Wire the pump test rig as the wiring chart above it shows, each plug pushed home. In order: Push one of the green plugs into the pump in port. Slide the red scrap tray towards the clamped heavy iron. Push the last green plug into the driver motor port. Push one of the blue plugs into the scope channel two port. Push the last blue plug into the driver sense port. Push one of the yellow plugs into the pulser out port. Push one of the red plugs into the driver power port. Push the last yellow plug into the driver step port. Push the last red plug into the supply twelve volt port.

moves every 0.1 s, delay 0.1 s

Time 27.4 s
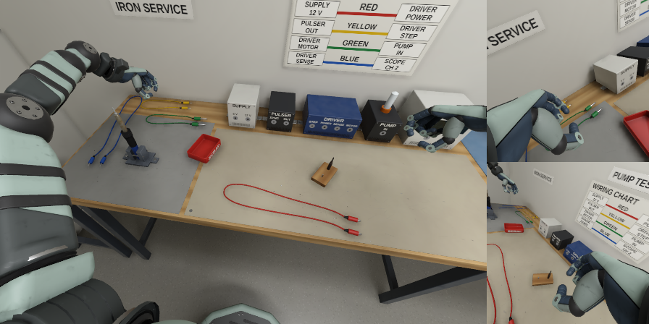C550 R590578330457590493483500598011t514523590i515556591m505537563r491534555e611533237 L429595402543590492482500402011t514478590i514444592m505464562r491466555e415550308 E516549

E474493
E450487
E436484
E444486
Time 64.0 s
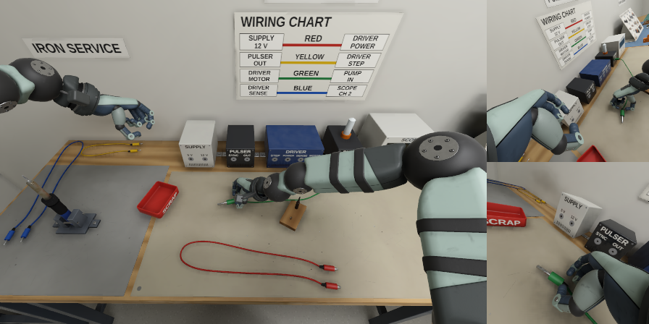C546 R491640344458590487472500596011t514523590i515556591m505537563r491534555e571555301 L442579350540590480456500410012t514478591i514444592m506463563r492466556e404525265 E500545

R496508497
R499507498
R500504499 L501499498
hold
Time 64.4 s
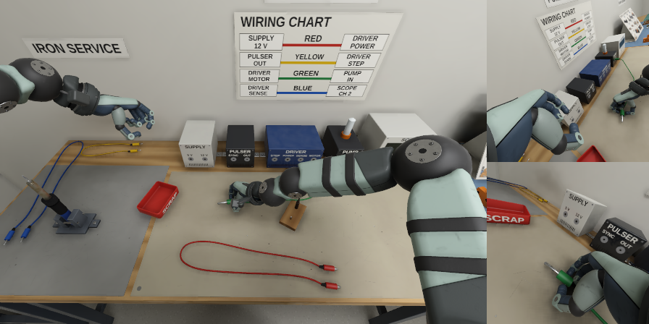C546 R490643344457589488472500596011t515523590i515556591m505537562r491534555e569557302 L442579350540590481456500410012t514478591i514444592m506463563r492466556e404525265 E500545

hold
Rt499499501
Rt500501501i500499501
Rt500504501i500496501
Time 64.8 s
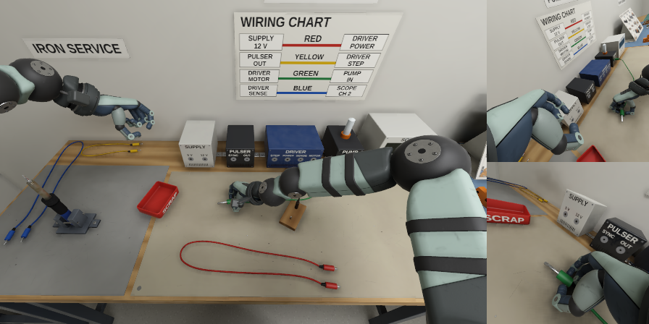C546 R490643344457589488472500596011t515523590i515556591m505537562r491534555e569557303 L442579350540590481456500410012t514478591i514444592m506463563r492466556e404525265 E500545

hold
Rt499504500i500495500
Rt499503500i500495500
Rt499501500i500495500
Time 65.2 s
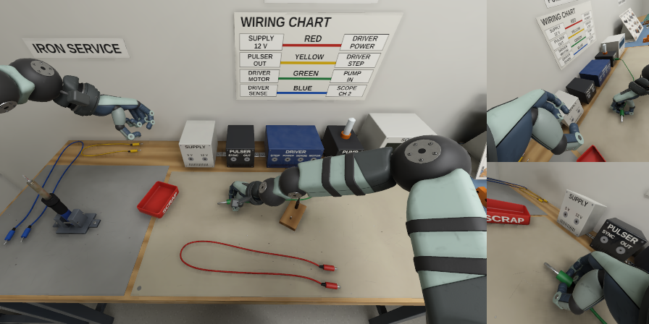C546 R490643344457589488472500596005t515526591i515551592m505537562r491534555e569557303 L442579350540590481456500410012t514478591i514444592m506463563r492466556e404525265 E500545

Rt499500499i500498499
Rt500504497i501496497m500500498r500500498
Rt500508496i501493495m500500497
Rr500500497
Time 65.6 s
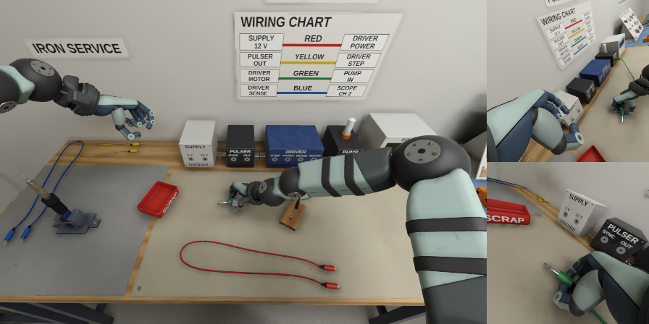C546 R490643344457589488472500596004t515526589i515549590m505537560r491534554e569557302 L442579350540590480456500410012t514478591i514444592m506463563r492466556e404525265 E500545

Rt500509497i501492497m500500497
Rr500500498
Rm500500497r500500498
Rr500500498
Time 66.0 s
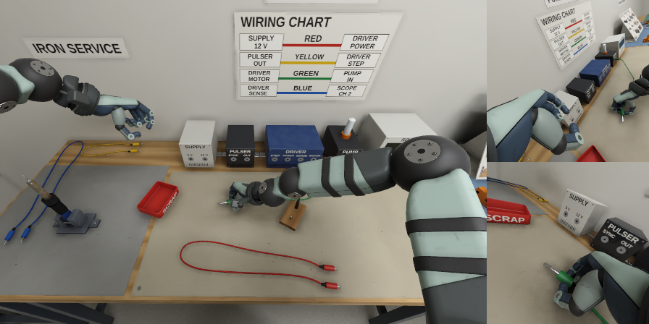C546 R490643344457589488472500596003t515527589i515549590m505537556r491534551e569557303 L442579350540590481456500410012t514478591i514444592m506463563r492466556e404525265 E500545

hold
Rt501510496i502491496m500500498r500501498
R502497499t501514494i502488494m500500498r500501498
R502491499t502515493i503487493m500500498
R503482500500502500500t502513494i501487493m500501498r500501498
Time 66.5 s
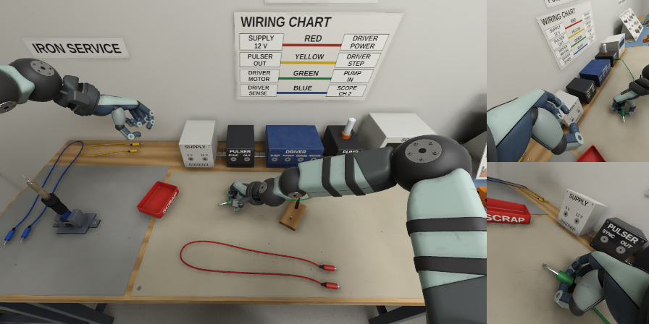C546 R490641343457590488472500596002t514528589i517549591m505537554r491535548e569556302 L442579350540590480456500410012t514478591i514444592m506463563r492466556e404525265 E500545

R505476500499505500500t502508497i500491496
R511474500498511499500t501506498i501493497
R518477501496516499500r500501499
R523480502496518500500e509486492
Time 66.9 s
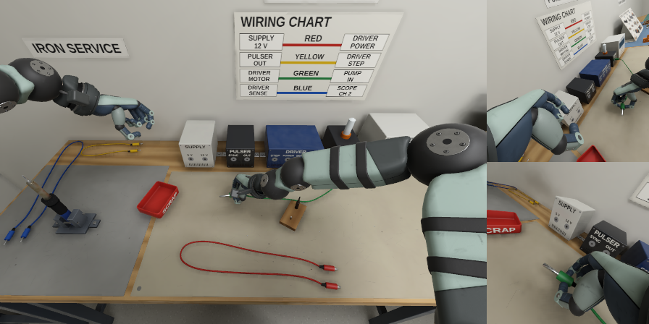C546 R494632344457590491487504599004t515527590i515549591m505538553r491536547e571548299 L442579350540590481456500410012t514478591i514444592m506463563r492466556e404525265 E500545

R526484503496518500500
R528487504496518500500
R528490504496518500500
R528491504496518500500
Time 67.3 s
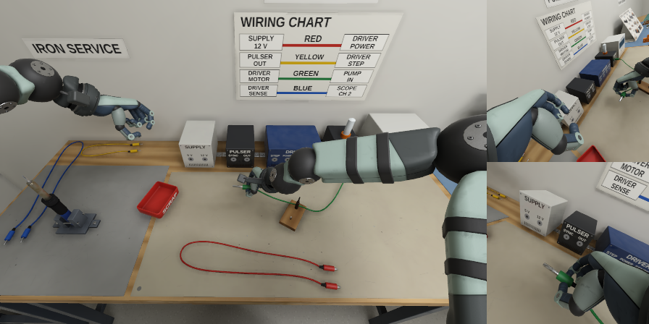C546 R505627346455589497513510599004t515527590i515549591m505538553r491536546e575543295 L442579350540590480456500410012t514478591i514444592m506463563r492466556e404525265 E500545

R529493504496518501500
R530494504496518501500
R531496505496518501500
R532496505496518501500
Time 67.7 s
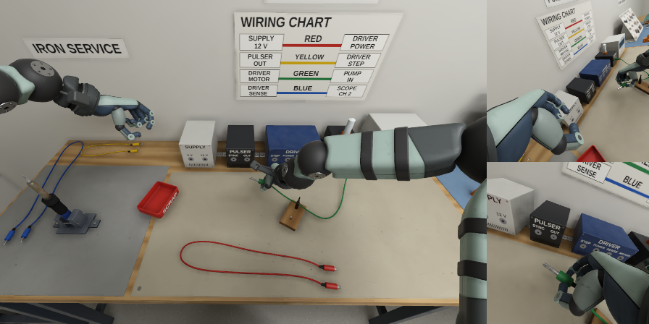C546 R517624349454589504538516591004t515527590i515549591m505538553r491536546e578540293 L442579350540590480456500410012t514478591i514444592m506463563r492466556e404525265 E500545

R532497505496519502500
R532498505496519502500
R531499506497518502500
R531500506497518502500e510505498
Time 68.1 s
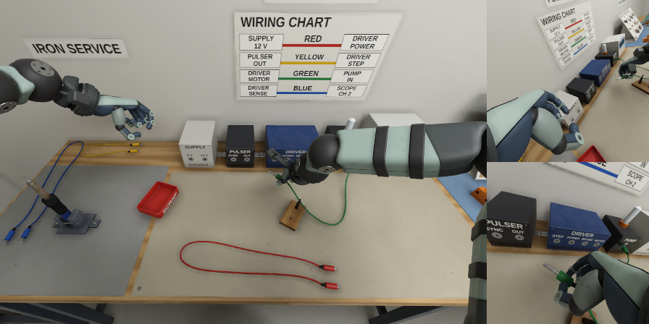C546 R530624352453588511560522577004t515527590i515549591m505538553r491536546e581540291 L442579350540590480456500410012t514478591i514444592m506463563r492466556e404525265 E500545

R532501506497518503500
R532503506497518503500
R532503507497518503500
R532504507498519503500
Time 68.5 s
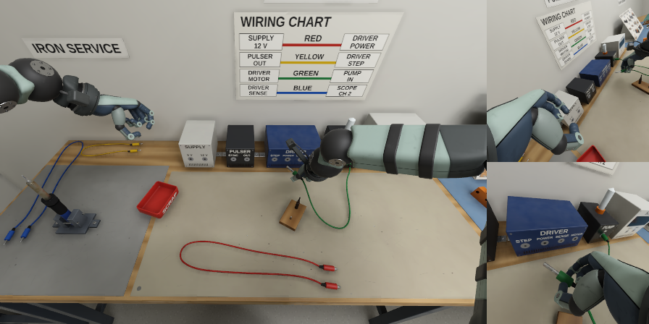C546 R543624355453586520577528557004t515527590i515549591m505538553r491536546e585542290 L442579350540590481456500410012t514478591i514444592m506463563r492466556e404525265 E500545

R532505508498519504500
R531508509498518504500
R531510510498517504500
R528512511499515503500
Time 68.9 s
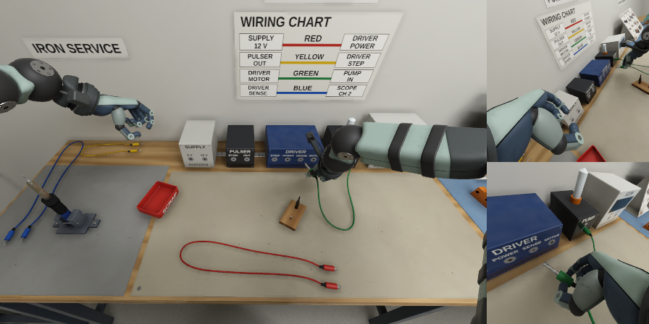C546 R557628360455584529587535534004t515527590i515549591m505538553r491536546e588545290 L442579350540590481456500410012t514478591i514444592m506463563r492466556e404525265 E500545

R523513511500513502500
R516514510500507501500
R509513509
R504507505500500500500
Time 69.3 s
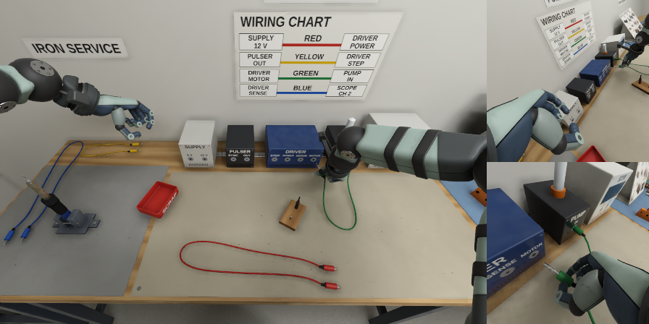C546 R564634365457584534590537524004t515527590i515549591m505538553r491536546e588550292 L442579350540590480456500410012t514478591i514444592m506463563r492466556e404525265 E500545

hold
hold
hold
hold
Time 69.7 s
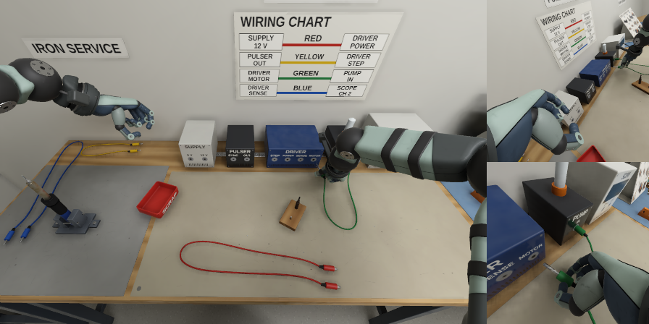C546 R564634365457584534590537523004t515527590i515549591m505538553r491536546e588550292 L442579350540590480456500410012t514478591i514444592m506463563r492466556e404525265 E500545

hold
R500500499
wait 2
R500499499t502507497
hold
R500499500
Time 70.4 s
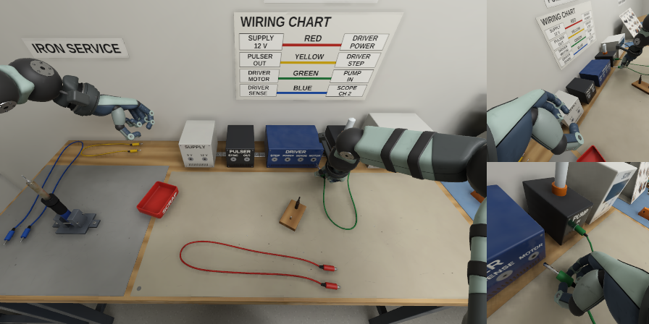C546 R564634365457584534590537523004t516527590i515549591m505538553r491536546e588550293 L442579350540590480456500410012t514478591i514444592m506463563r492466556e404525265 E500545

R499500503
R498500506
R498500508
R498500508
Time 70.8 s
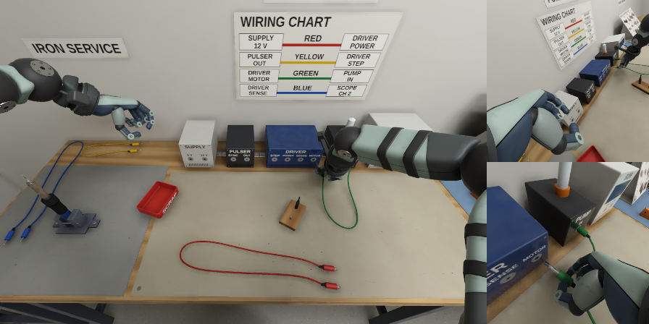C546 R563634368457584534590537524004t516527590i515549591m505538553r491536546e586551294 L442579350540590480456500410012t514478591i514444592m506463563r492466556e404525265 E500545

R499500506
R500499505
R500499503
R500499502
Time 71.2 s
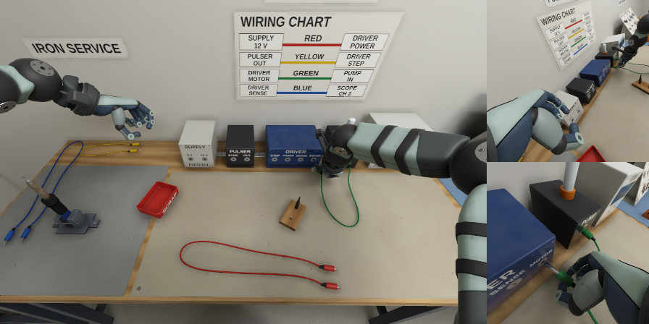C546 R563635370457584534590537523004t516527590i515549591m505538553r491536546e584551295 L442579350540590480456500410012t514478591i514444592m506463563r492466556e404525265 E500545

R500499502
R500500502
R501500501
hold
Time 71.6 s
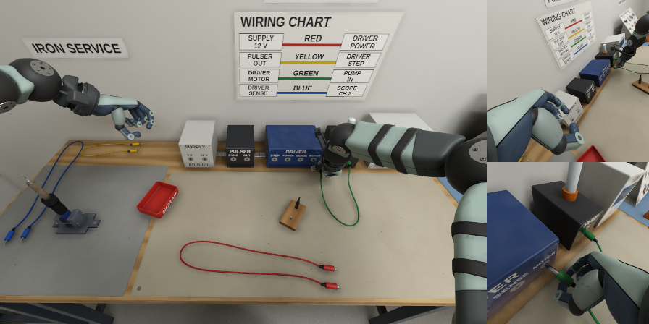C546 R563635372457584534590537524004t516527590i515549591m505538553r491536546e583552296 L442579350540590480456500410012t514478591i514444592m506463563r492466556e404525265 E500545

R501499499
hold
R500499499500501500500t501509497i502492496r500500501
R498498499498507500500t502513494i503488493
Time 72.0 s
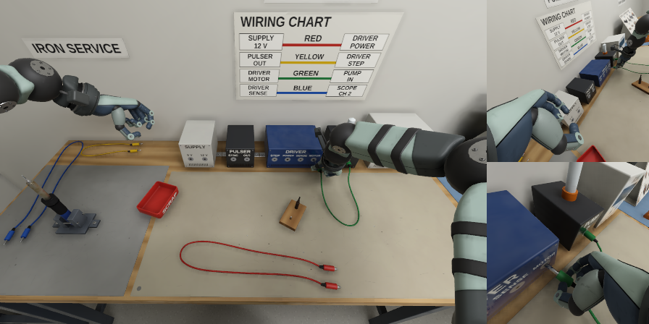C546 R563635372457584534590537523004t516527590i515549591m505538553r491536547e583552296 L442579350540590480456500410012t514478591i514444592m506463563r492466556e404525265 E500545

R495497500495513500500t502514493i503487492
R493496501494515500500t502515493i503487492
R494496503494515500500i503487492
R496498505496510500500
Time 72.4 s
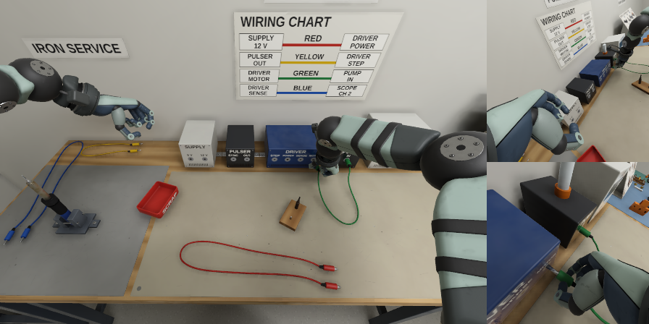C546 R561634372464586535592538502003t516528590i515548591m505538553r491536547e574553300 L442579350540590480456500410012t514478591i514444592m506463563r492466556e404525265 E500545

R498499506
R501498508499503500500t503517491i504484490
R501498509499504500500t503520489i504482487
R500498510498506500500t504522486i505479484
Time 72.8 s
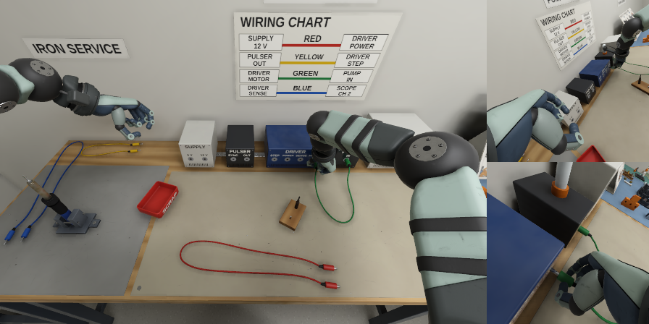C546 R560634375466588534592538494002t514528590i515548591m505538553r491536547e567556303 L442578350540590481456500410012t514478591i514444592m506463563r492466556e404525265 E500545

R500497510498506500500t505524484i506478482
R500497511498507500500t507526482i507476479
R499496513498506500500t508526482i507475478
R500496514499505500500t508525482
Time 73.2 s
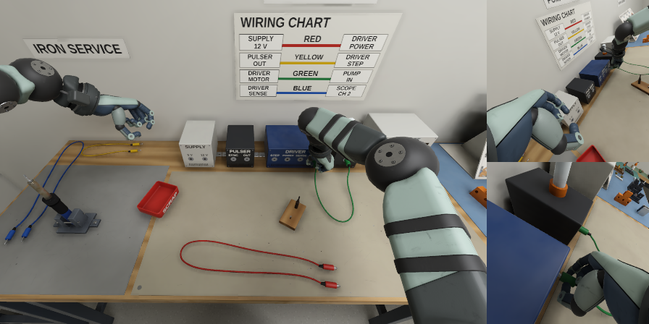C546 R560634378470589533591537482001t511530588i515549591m505538553r491536547e558561306 L442578351540590481456500410012t514478591i514444592m506463563r492466556e404525266 E500545

R499495515t508525482r500500499
R500494512
R500494508
R500495506502499500500
